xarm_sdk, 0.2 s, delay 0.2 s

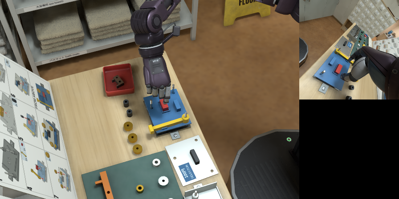R 511 -130 940, 0 0 -100, 9 100 0, 28, tips 12 11 104, 12 67 105, 5 37 62, -9 34 54, -18 33 49. Base. Camera 766 552 1923, -18 -56 -81, -94 34 -3
arm.set_servo_cartesian([511.0, -130.3, 940.2, -179.9, 0.1, 174.8])
arm.set_gripper_position(297)
arm.move_thumb(12.3, 11.4, 104.3)
arm.move_index(12.4, 67.3, 105.0)
arm.move_middle(5.2, 36.9, 62.3)
arm.move_ring(-8.6, 34.1, 53.9)
arm.move_little(-18.0, 33.1, 49.4)
base.move(0.0, 0.0, 0.0)

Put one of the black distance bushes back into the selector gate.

arm.set_servo_cartesian([552.0, -157.1, 946.0, -179.7, 0.1, 148.6])
arm.set_gripper_position(302)
arm.move_thumb(12.4, 11.3, 104.3)
arm.move_index(12.4, 67.8, 105.0)
arm.move_middle(5.2, 37.0, 62.4)
arm.move_ring(-8.6, 34.1, 55.4)
arm.move_little(-17.6, 33.4, 49.5)
base.move(-0.2, 0.0, 0.0)
